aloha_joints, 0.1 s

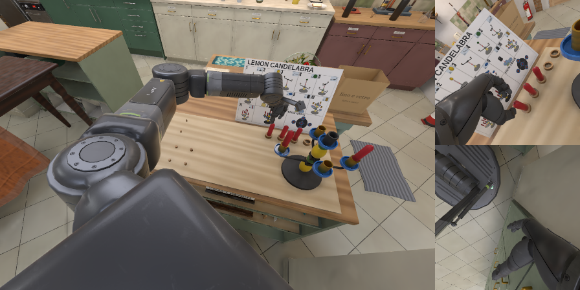R joints -32 12 1 118 0 -108 0, 38 -296 735, -86 -17 -48, 50 -9 -86, 96, tips 15 -12 123, 24 105 124, 6 106 125, -10 40 66, -21 39 60. L joints 75 44 -85 89 50 -60 54, 585 224 961, 0 0 -100, -100 0 0, 32, tips 15 -23 124, 24 -70 125, 6 -71 125, -10 -40 66, -21 -39 59. Torso joints 369. Base. Head 44 53. Camera 45 52 1452, 43 42 -80, 69 -72 0
[1.313, 0.766, -1.476, 1.545, 0.874, -1.045, 0.936, 0.33, 0.015, -0.023, 0.124, 0.024, -0.070, 0.125, 0.006, -0.071, 0.125, -0.010, -0.040, 0.066, -0.021, -0.039, 0.059, -0.562, 0.203, 0.011, 2.053, 0.008, -1.891, -0.003, 1.00, 0.015, -0.012, 0.123, 0.024, 0.105, 0.124, 0.006, 0.106, 0.125, -0.010, 0.040, 0.066, -0.021, 0.039, 0.060, 0.369, 0.000, 0.000, 0.000, 0.767, 0.928]

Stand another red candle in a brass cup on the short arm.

[1.298, 0.764, -1.478, 1.537, 0.861, -1.031, 0.940, 0.33, 0.015, -0.023, 0.124, 0.024, -0.071, 0.125, 0.006, -0.070, 0.125, -0.010, -0.040, 0.066, -0.021, -0.039, 0.059, -0.562, 0.203, 0.011, 2.053, 0.008, -1.891, -0.003, 1.00, 0.015, -0.012, 0.123, 0.023, 0.106, 0.124, 0.006, 0.106, 0.125, -0.010, 0.040, 0.066, -0.022, 0.039, 0.061, 0.369, 0.000, 0.000, 0.000, 0.766, 0.928]
